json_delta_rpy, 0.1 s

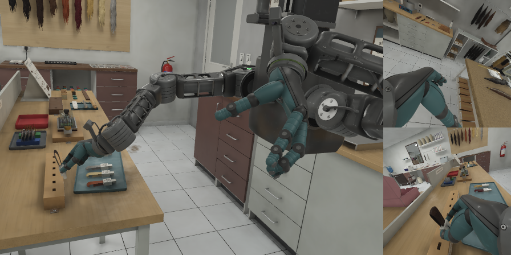R 713 -124 102, 72 2 -70, 0 -100 -3, 11, tips 15 29 124, 15 67 125, 6 44 63, -10 42 56. L 453 456 380, 81 1 -59, 25 -91 33, 96, tips 15 12 123, 21 -106 124, 4 -106 125, -13 -107 122. Base. Camera 692 826 512, -37 -89 -28, -93 36 8

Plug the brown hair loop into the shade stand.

{"right": {"position": {"x": 6.2, "y": 4.6, "z": -4.2}, "rotation": {"roll": -0.2, "pitch": -3.7, "yaw": 0.2}, "grip": 0.00}}
